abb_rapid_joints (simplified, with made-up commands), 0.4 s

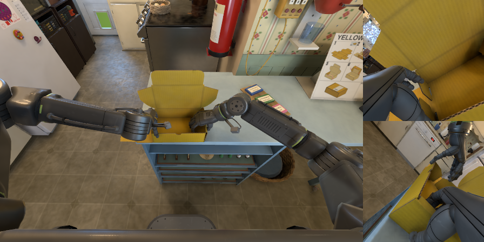R joints 48 42 -60 101 86 -59 -48, 490 -79 826, 10 10 -99, 1 99 10, 42, tips 13 13 105, 18 68 105, 4 68 105, -10 65 102, -23 67 92. L joints 94 41 -117 128 32 -75 117, 482 103 868, 10 -13 -99, -98 -17 -8, 81, tips 12 7 103, 17 -85 105, 4 -97 101, -10 -88 102, -23 -86 87. Torso joints 680. Base. Head 0 52. Camera 145 0 1343, 60 0 -80, 0 -100 0
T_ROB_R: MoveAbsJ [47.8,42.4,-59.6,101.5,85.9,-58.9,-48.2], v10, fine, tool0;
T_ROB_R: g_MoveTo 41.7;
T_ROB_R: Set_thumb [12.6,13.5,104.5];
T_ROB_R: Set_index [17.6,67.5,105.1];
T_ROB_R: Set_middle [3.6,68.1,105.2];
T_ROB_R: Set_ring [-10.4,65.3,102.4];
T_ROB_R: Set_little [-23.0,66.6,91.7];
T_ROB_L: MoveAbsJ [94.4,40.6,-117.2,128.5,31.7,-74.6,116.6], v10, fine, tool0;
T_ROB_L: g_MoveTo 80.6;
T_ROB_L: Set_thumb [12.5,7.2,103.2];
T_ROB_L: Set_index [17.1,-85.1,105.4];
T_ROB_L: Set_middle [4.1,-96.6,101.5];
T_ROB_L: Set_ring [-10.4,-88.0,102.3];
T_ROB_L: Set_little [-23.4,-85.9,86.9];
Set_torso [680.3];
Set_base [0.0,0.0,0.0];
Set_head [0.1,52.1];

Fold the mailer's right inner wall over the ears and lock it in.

T_ROB_R: MoveAbsJ [48.4,42.5,-60.4,101.1,84.4,-60.1,-47.9], v30, fine, tool0;
T_ROB_R: g_MoveTo 26.8;
T_ROB_R: Set_thumb [13.1,23.4,103.3];
T_ROB_R: Set_index [17.5,60.2,104.6];
T_ROB_R: Set_middle [3.6,62.9,104.7];
T_ROB_R: Set_ring [-10.4,62.2,102.3];
T_ROB_R: Set_little [-22.9,61.4,91.8];
T_ROB_L: MoveAbsJ [94.1,40.5,-117.3,127.7,32.4,-73.7,116.3], v10, fine, tool0;
T_ROB_L: Set_thumb [12.5,8.7,102.6];
T_ROB_L: Set_index [17.1,-86.3,105.3];
T_ROB_L: Set_middle [3.1,-90.7,103.9];
T_ROB_L: Set_ring [-10.4,-85.7,102.2];
T_ROB_L: Set_little [-23.3,-84.8,86.9];
Set_base [-0.1,0.0,0.0];
